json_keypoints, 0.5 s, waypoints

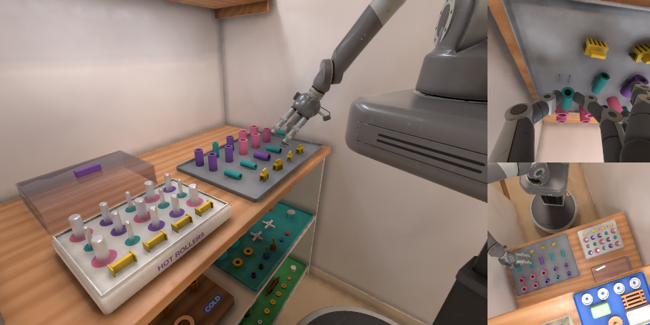R 650 -148 79, 43 25 -87, -45 89 4, 16, tips 0 -23 175, 30 112 167, 0 17 177, -30 112 167. Base. Camera -97 494 392, 79 -44 -43, -49 -87 -2
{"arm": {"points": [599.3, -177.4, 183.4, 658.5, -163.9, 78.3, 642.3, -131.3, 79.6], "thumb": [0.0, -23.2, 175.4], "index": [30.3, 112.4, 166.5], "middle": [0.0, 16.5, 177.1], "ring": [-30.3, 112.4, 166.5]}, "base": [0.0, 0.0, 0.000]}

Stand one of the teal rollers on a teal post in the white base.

{"arm": {"points": [595.7, -67.6, 227.0, 629.7, -62.1, 111.6, 622.7, -41.5, 112.5], "thumb": [0.0, -10.7, 170.5], "index": [30.3, 96.9, 175.6], "middle": [0.0, -0.7, 169.9], "ring": [-30.3, 96.9, 175.6]}, "base": [0.2, 0.0, 0.001]}
